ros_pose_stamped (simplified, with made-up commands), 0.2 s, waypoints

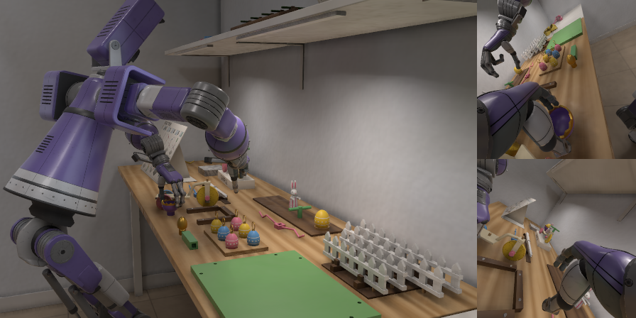R 399 -273 137, 35 24 -91, 74 53 42, 65, tips 15 7 124, 24 87 125, 6 87 125, -10 40 66. L 288 -45 49, 0 0 -100, -7 100 0, 70, tips 15 -6 124, 24 -92 126, 6 -89 126, -10 -40 66. Base. Camera -693 -1309 476, 72 68 -17, 69 -73 0
right_pose: {position: {x: 0.3991, y: -0.2726, z: 0.1374}, orientation: {x: 0.448, y: 0.867, z: 0.190, w: 0.102}}
right_gripper: {position: 0.0649}
right_thumb: {thumb_x: 0.0149, thumb_y: 0.0070, thumb_z: 0.1245}
right_index: {index_x: 0.0237, index_y: 0.0868, index_z: 0.1255}
right_middle: {middle_x: 0.0064, middle_y: 0.0869, middle_z: 0.1255}
right_ring: {ring_x: -0.0100, ring_y: 0.0399, ring_z: 0.0658}
left_pose: {position: {x: 0.2884, y: -0.0447, z: 0.0489}, orientation: {x: -0.034, y: 0.999, z: 0.001, w: 0.002}}
left_gripper: {position: 0.0699}
left_thumb: {thumb_x: 0.0151, thumb_y: -0.0057, thumb_z: 0.1243}
left_index: {index_x: 0.0237, index_y: -0.0923, index_z: 0.1258}
left_middle: {middle_x: 0.0064, middle_y: -0.0889, middle_z: 0.1255}
left_ring: {ring_x: -0.0099, ring_y: -0.0401, ring_z: 0.0662}
base: {forward: 0.0000, left: 0.0000, turn_left: 0.000}

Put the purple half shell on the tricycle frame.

right_pose: {position: {x: 0.3992, y: -0.2725, z: 0.1374}, orientation: {x: 0.448, y: 0.867, z: 0.190, w: 0.102}}
right_gripper: {position: 0.0647}
right_thumb: {thumb_x: 0.0148, thumb_y: 0.0073, thumb_z: 0.1245}
right_index: {index_x: 0.0236, index_y: 0.0874, index_z: 0.1255}
right_middle: {middle_x: 0.0064, middle_y: 0.0872, middle_z: 0.1255}
right_ring: {ring_x: -0.0100, ring_y: 0.0401, ring_z: 0.0655}
left_pose: {position: {x: 0.2885, y: -0.0447, z: 0.0490}, orientation: {x: -0.034, y: 0.999, z: 0.001, w: 0.002}}
left_gripper: {position: 0.0618}
left_thumb: {thumb_x: 0.0151, thumb_y: -0.0107, thumb_z: 0.1243}
left_index: {index_x: 0.0236, index_y: -0.0893, index_z: 0.1258}
left_middle: {middle_x: 0.0064, middle_y: -0.0839, middle_z: 0.1255}
left_ring: {ring_x: -0.0099, ring_y: -0.0402, ring_z: 0.0658}
base: {forward: 0.0001, left: 0.0001, turn_left: 0.000}
